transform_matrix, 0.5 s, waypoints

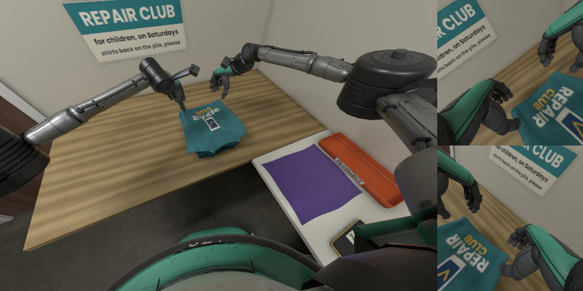R 676 -100 143, -5 17 -98, 85 53 5, 47, tips 15 16 124, 21 78 125, 4 78 125, -13 79 121, -28 80 109. L 624 56 142, 6 -16 -99, -100 -8 -5, 47, tips 15 -16 124, 21 -78 125, 4 -78 125, -13 -79 122, -28 -81 109. Base. Head -9 49. Camera 112 -11 529, 58 -10 -81, -15 -99 1
right matrix: -0.529 0.847 -0.048 0.676 0.831 0.529 0.174 -0.100 0.173 0.053 -0.984 0.143; gripper: 0.047; thumb: 0.015 0.016 0.124; index: 0.021 0.078 0.125; middle: 0.004 0.078 0.125; ring: -0.013 0.079 0.121; little: -0.028 0.080 0.109
left matrix: 0.070 -0.996 0.059 0.624 -0.984 -0.079 -0.159 0.056 0.163 -0.047 -0.985 0.142; gripper: 0.047; thumb: 0.015 -0.016 0.124; index: 0.021 -0.078 0.125; middle: 0.004 -0.078 0.125; ring: -0.013 -0.079 0.122; little: -0.028 -0.081 0.109
base: 0.000 0.000 0.000
head: -0.150 0.861

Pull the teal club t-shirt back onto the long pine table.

right matrix: -0.527 0.848 -0.062 0.688 0.832 0.529 0.167 -0.088 0.174 0.036 -0.984 0.086
left matrix: 0.071 -0.996 0.047 0.640 -0.983 -0.077 -0.165 0.051 0.168 -0.035 -0.985 0.086; little: -0.027 -0.080 0.109
